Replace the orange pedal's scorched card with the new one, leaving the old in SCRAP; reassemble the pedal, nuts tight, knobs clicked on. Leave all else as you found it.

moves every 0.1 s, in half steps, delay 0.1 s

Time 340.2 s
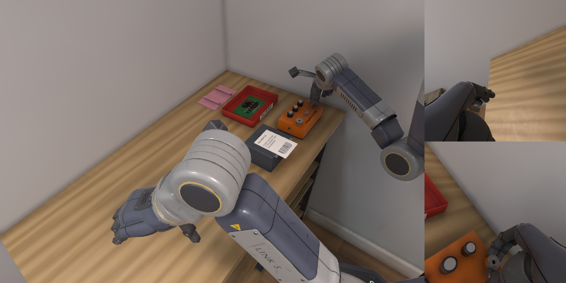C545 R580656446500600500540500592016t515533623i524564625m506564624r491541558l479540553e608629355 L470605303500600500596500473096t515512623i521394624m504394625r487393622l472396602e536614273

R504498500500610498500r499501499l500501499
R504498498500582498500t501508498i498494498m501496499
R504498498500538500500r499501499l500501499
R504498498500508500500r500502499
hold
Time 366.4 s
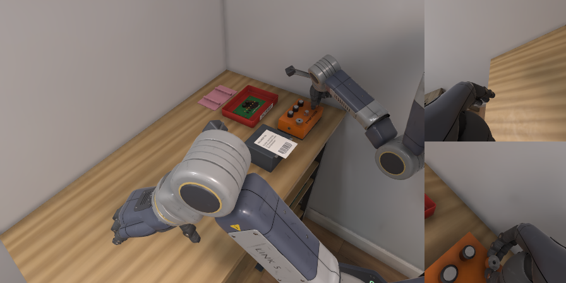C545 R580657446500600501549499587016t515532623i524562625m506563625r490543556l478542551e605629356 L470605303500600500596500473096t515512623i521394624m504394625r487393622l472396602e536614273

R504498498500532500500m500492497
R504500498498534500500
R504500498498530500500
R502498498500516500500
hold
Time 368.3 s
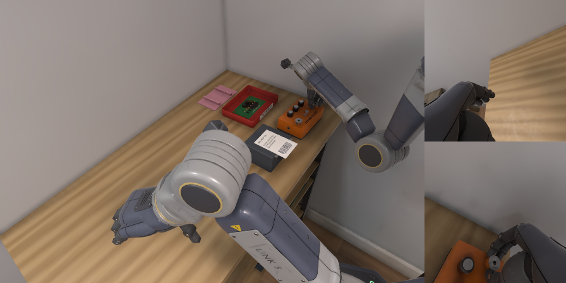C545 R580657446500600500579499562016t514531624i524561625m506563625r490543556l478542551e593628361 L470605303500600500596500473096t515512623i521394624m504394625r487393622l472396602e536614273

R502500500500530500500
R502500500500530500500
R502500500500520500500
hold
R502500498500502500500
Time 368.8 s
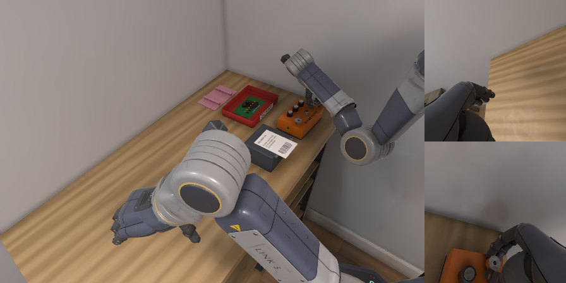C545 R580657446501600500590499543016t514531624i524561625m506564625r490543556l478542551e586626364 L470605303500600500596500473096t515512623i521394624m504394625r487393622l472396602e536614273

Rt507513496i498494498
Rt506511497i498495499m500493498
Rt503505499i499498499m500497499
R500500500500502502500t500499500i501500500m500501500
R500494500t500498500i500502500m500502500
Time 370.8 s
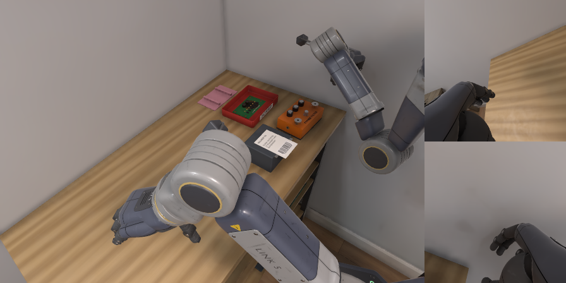C545 R594626442519597517574474562045t515517624i523577625m506576625r490540566l479539560e596629360 L470605303500600500596500473096t515512623i521394624m504394625r487393622l472396602e536614273

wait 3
R504498498
hold
R504500498
hold
hold
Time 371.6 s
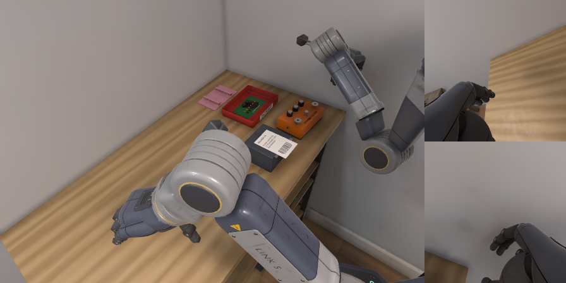C545 R595626442519597517574474562045t515517624i523577625m506576625r490540566l479539560e596629360 L470605303500600500596500473096t515512623i521394624m504394625r487393622l472396602e536614273

hold
hold
hold
hold
hold
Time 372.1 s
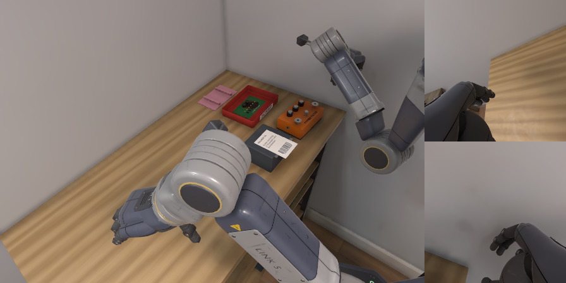C545 R595626442519597517574474562045t515517624i523577625m506576625r490540566l479539560e596629360 L470605303500600500596500473096t515512623i521394624m504394625r487393622l472396602e536614273

hold
hold
hold
hold
hold
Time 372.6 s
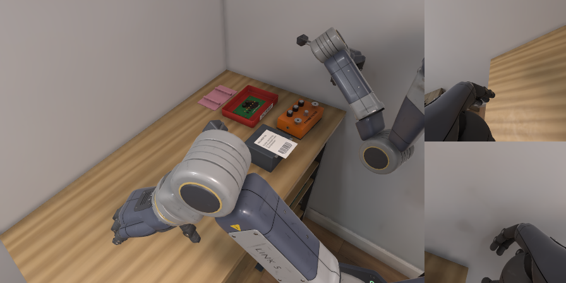C545 R595626442519597517574474562045t515517624i523577625m506576625r490540566l479539560e596629360 L470605303500600500596500473096t515512623i521394624m504394625r487393622l472396602e536614273

done
